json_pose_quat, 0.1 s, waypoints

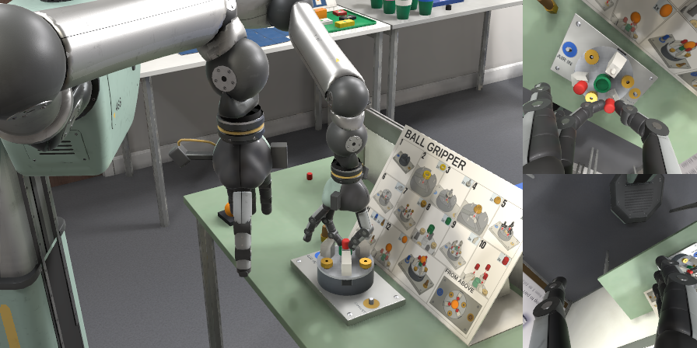R 361 -303 396, 0 0 -100, 0 100 0, 126, tips 0 -75 145, 23 74 147, 0 74 147, -23 74 147. L 522 77 131, 1 1 -100, 86 -52 0, 10, tips 0 15 145, 23 -89 140, 0 -13 146, -23 -78 145. Base. Camera 440 -1092 897, -6 88 -46, 100 5 -4
{"right": {"position": [0.361, -0.303, 0.396], "rotation": [0.001, 0.000, -1.000, -0.001], "gripper": 0.126, "thumb": [0.000, -0.075, 0.145], "index": [0.023, 0.074, 0.147], "middle": [0.000, 0.074, 0.147], "ring": [-0.023, 0.074, 0.147]}, "left": {"position": [0.522, 0.077, 0.131], "rotation": [0.002, -0.871, -0.492, -0.007], "gripper": 0.010, "thumb": [0.000, 0.015, 0.145], "index": [0.023, -0.089, 0.140], "middle": [0.000, -0.013, 0.146], "ring": [-0.023, -0.078, 0.145]}, "base": [0.000, 0.000, 0.000]}

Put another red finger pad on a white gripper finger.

{"right": {"position": [0.361, -0.304, 0.396], "rotation": [0.001, 0.000, -1.000, 0.000]}, "left": {"position": [0.522, 0.077, 0.128], "rotation": [0.000, -0.870, -0.492, -0.001], "gripper": 0.000, "thumb": [0.000, 0.006, 0.141], "middle": [0.000, -0.001, 0.141], "ring": [-0.023, -0.077, 0.145]}}
